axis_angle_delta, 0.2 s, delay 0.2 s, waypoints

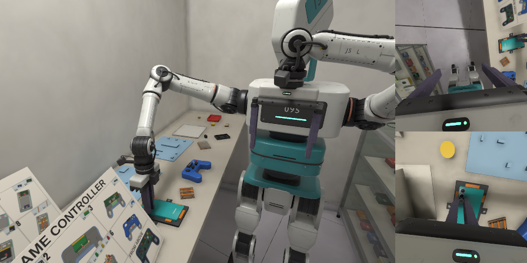R 424 -435 35, 1 0 -100, -99 -11 -1, 15. L 373 -15 348, 0 0 -100, 0 -100 0, 128. Base. Camera 931 3 611, -84 -39 -38, -41 91 -1

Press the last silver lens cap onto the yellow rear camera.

right position: 0.0 0.0 0.0; rotation: -0.84 0.54 -0.03 0.5; gripper: 1.8
left position: 0.0 0.0 0.0
base: -0.1 0.0 0.0
